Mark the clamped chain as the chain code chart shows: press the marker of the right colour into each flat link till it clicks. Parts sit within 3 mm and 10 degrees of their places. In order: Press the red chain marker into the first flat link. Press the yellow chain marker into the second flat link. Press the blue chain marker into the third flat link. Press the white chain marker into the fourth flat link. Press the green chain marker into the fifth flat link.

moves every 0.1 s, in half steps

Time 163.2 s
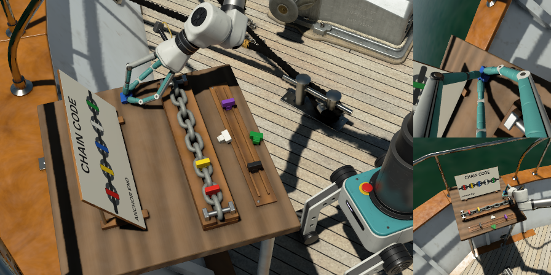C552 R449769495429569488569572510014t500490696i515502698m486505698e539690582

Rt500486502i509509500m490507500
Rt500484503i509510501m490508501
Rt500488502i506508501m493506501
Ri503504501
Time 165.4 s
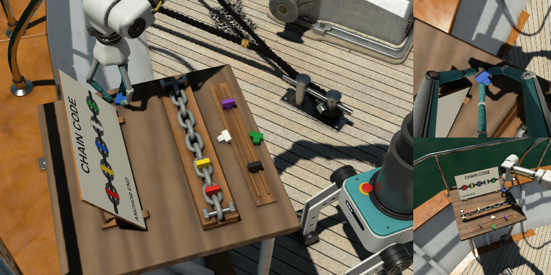C552 R442771494496600499598504518024t500483698i517508699m483509699e524682541

Rt500526491i466481485m534481485
Rt500520492i467485485m533483485
hold
hold
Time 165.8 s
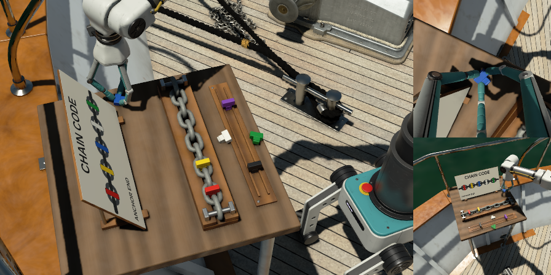C552 R442771494496600499598504518019t500488696i516505698m484507698e524682541

Rt500517494m533483485
hold
R503496500
hold
Ri467487486
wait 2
R508482497498508501500
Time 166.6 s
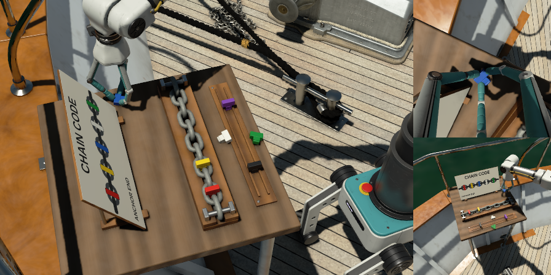C552 R442771494496600499598504518019t500488696i516506698m484507698e524682541

R511468494496518498500
R517446489490536497500
R523434484488554494500
R528440481483570491500i466487485m534483484
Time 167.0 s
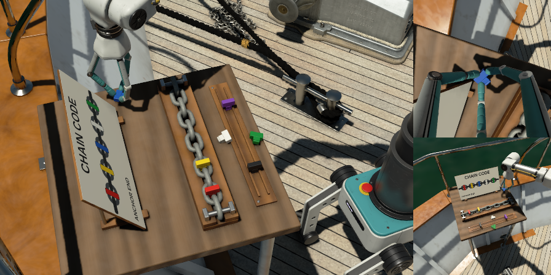C552 R444765492497600496600503503019t500488696i516506698m484507698e525679544

R534456478480580488500e505478526
R534472476480586485500
R537484476481588482500i466487485m533484485
R537488473481588479500
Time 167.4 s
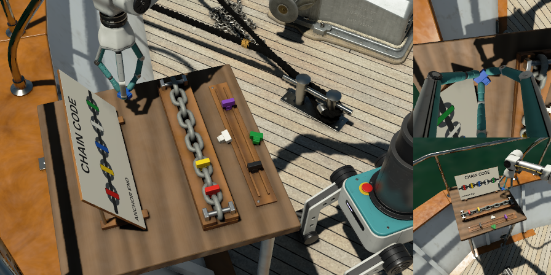C552 R449759488500599486591494460018t500488696i516506698m483507698e526676549

R536490474481588476500
R536490474482588474500e506498523
R536490474483588472500e506496523
R536490474485586471500e506492521
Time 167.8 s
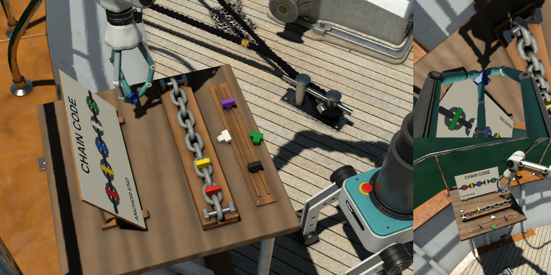C552 R454758484504597476561478424018t500488696i516506698m483507698e527675554

R536492474485586468500
R536492474486584466500t500516495i466488485m534485485
R535492473486584463500
R536492474488584461500
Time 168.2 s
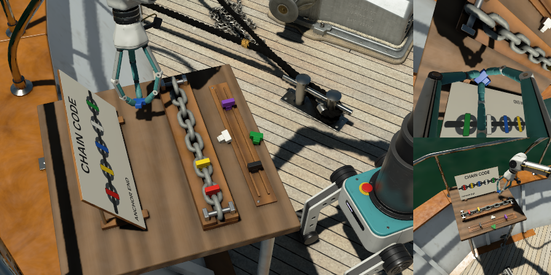C552 R460757479507594466516465408018t500488696i516507698m483507698e529674558

R536490474488584459500e506498521
R536490474489582457500e506494518
R536490474490580455500e505496516
R536492474490578452500e507496515
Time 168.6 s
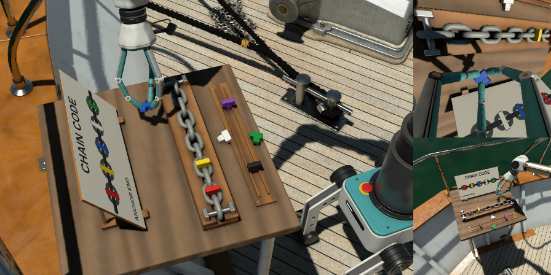C552 R465756474510589456467461414018t500488696i515507698m483508698e530673561

R536492474492578451500
R535492473491578449500
R536492474492576448500
R534494476492574445500
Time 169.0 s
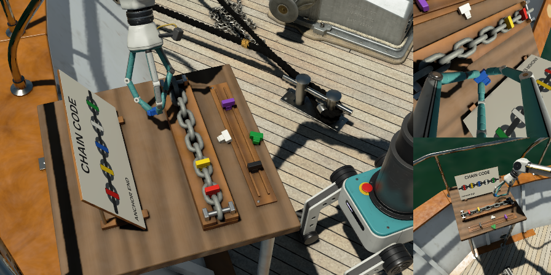C552 R470754470513584447426473439018t500488696i515507698m483508698e531673564

R536492474493572442500i465488484m535486484e504500512
R536492474494570441500
R535492473495570438500
R535494473496568437500
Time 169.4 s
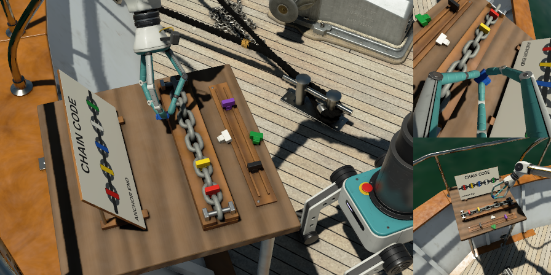C552 R476753465516577438404499473018t500488696i516507698m484508698e532672567

R536494474497566434500e504516515
R535492473498564433500e504520515
R537492473498562433500e504528518
R536492472498562430500e506540523
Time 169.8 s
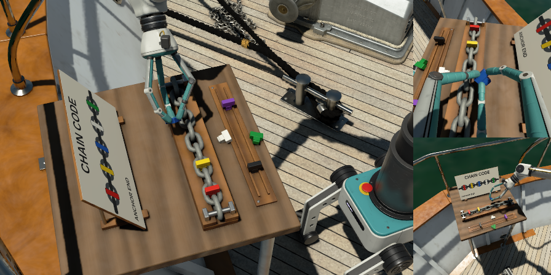C552 R481752460519569430406534507018t500488696i516507698m484508698e533674569

R537494473498560430500e506542523
R537494473499558427500e504548522
R535494473500556426500e506548521
R536494472501554423500e505546516
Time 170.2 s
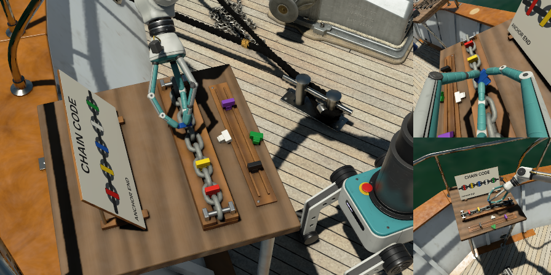C552 R486751456521561424433566534018t500488696i516507698m484508698e534680573

R535494473501550423500e507548515
R531502475500544432500e504546512
R527510479500536442500e506550511
R520520484501526459500t500515495i464489484e504542505
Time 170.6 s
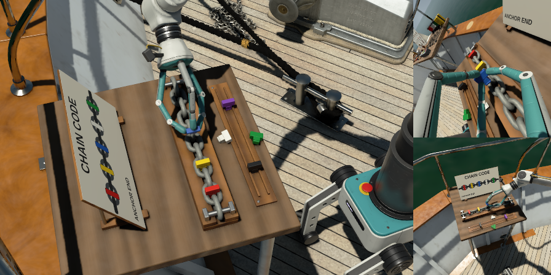C552 R491751452523552418472584546018t500488696i516507698m484508698e535686575

R513522490500516474500e501534502
R509516495500508487500
R506510498
hold
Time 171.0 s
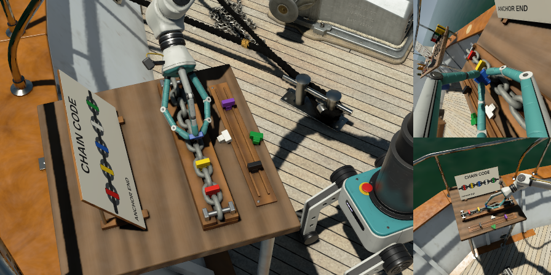C552 R492754450523550416486587548018t500488696i515507698m483508698e535690575

hold
hold
hold
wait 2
R502504499497494512500t500514495m536486484
